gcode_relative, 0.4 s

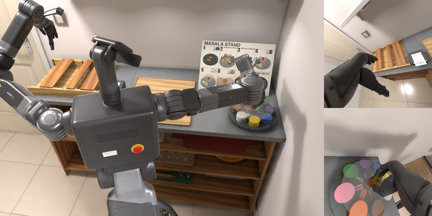R 235 -711 109, 0 0 -100, -90 -43 0, 25, tips 14 27 124, 24 66 125, 6 67 125, -10 43 56, -22 42 51. L 494 241 466, 0 0 -100, -100 2 0, 96, tips 15 12 123, 21 -106 124, 4 -106 125, -13 -107 122, -28 -104 102. Base. Camera -759 -55 1053, 74 -12 -66, -20 -98 -5

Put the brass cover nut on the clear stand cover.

T1 G91 G1 X-0.5 Y0.7 Z0.4 A-0.1 B0.1 C15.7 S36.0
T1 M100 (thumb) 0.5 -7.6 0.2
T1 M100 (index) 0.4 6.5 0.2
T1 M100 (middle) 0.0 6.3 0.3
T1 M100 (ring) 0.2 -0.6 2.4
